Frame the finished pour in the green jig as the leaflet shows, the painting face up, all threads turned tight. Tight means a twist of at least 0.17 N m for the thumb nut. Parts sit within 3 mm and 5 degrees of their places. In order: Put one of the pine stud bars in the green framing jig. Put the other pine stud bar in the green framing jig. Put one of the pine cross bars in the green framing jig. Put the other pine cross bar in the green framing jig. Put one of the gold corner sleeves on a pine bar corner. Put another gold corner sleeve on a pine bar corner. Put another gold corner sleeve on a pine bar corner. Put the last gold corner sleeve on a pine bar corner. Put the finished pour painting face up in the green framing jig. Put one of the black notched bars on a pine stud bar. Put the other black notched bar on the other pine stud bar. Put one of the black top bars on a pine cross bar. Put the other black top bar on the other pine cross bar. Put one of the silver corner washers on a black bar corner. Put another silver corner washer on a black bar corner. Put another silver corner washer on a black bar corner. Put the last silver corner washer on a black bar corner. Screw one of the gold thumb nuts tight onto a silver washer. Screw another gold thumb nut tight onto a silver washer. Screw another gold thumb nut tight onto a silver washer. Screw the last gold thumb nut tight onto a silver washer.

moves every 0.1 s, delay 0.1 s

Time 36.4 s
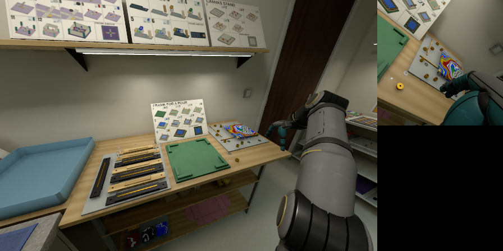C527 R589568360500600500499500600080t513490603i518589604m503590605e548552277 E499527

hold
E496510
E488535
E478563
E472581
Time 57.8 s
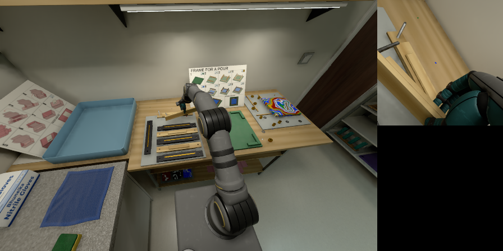C548 R493636410506599487459514590014t513528604i517555605m503555605e520566319 E491549

R557492482516496508500
R559498481517496509500
R560501482518496509500e556484473
R559502482518496509500e562492474
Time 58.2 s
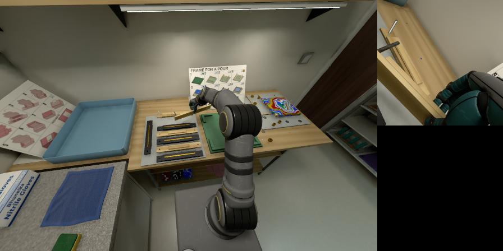C548 R512632404495600507454492589014t513528604i517555605m503555605e539554307 E491549

R559502482518497509500
R560501482519497509500t501519492i500486495
R561500483520496510500
R561498483520496511500
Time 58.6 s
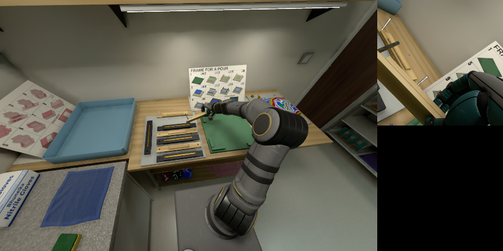C548 R530633398485595526453470583014t512528604i518555605m503555605e562556299 E491549

R561498483520496511500
R561500483519497511500
R560503484518497510500
R557511484516497510500
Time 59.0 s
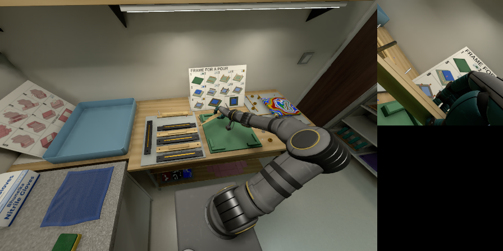C548 R549633394472585545455448572014t512527604i518554605m503555605e579565289 E491549

R553520485514497509500
R541531488512497508500
R527537492509497506500
R513530496506498504500
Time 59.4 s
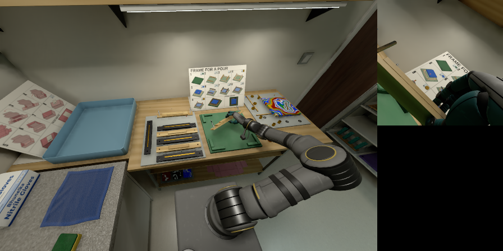C548 R564639389463574556459432561014t512527604i518554605m503555605e589577286 E491549

R504518498
hold
R500502500
hold
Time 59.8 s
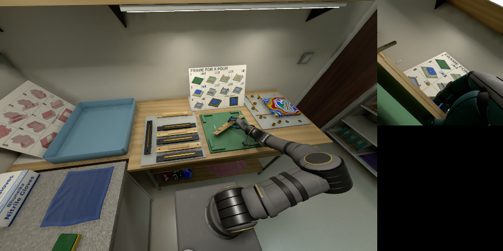C548 R566645388460570559460429558014t512527604i518554605m503555605e591582287 E491549

hold
R499506501500502502500
R499513501501503504500t503519493
R499516501
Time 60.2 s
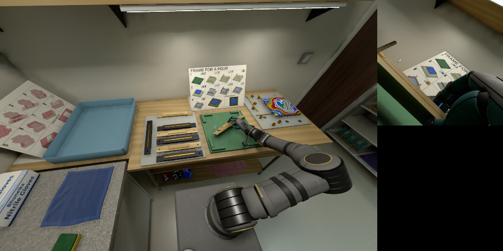C548 R567646389460570559461429558014t512527604i518554605m503555605e591582287 E491549

R500514501
R499509500
hold
hold
